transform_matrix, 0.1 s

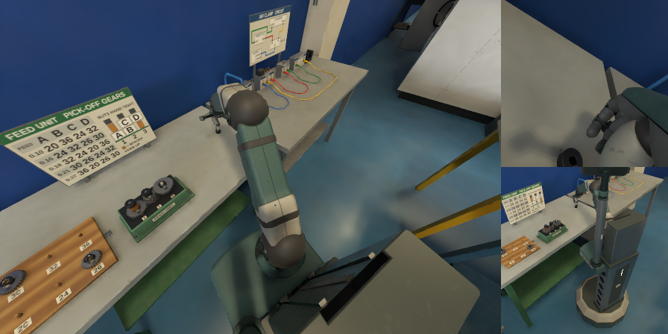R 735 -101 879, 0 1 -100, 98 -18 0, 24, tips 16 20 106, 16 74 107, 7 44 74. Base. Camera 4 133 1462, 53 -33 -78, -53 -85 0
matrix: 0.181 0.983 -0.002 0.735 0.983 -0.181 0.009 -0.101 0.009 -0.003 -1.000 0.879; gripper: 0.024; thumb: 0.016 0.020 0.106; index: 0.016 0.074 0.107; middle: 0.007 0.044 0.074
base: 0.000 0.000 0.000

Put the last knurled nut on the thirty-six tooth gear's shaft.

matrix: 0.193 0.981 0.002 0.736 0.981 -0.193 0.001 -0.116 0.001 0.001 -1.000 0.876; index: 0.017 0.074 0.108
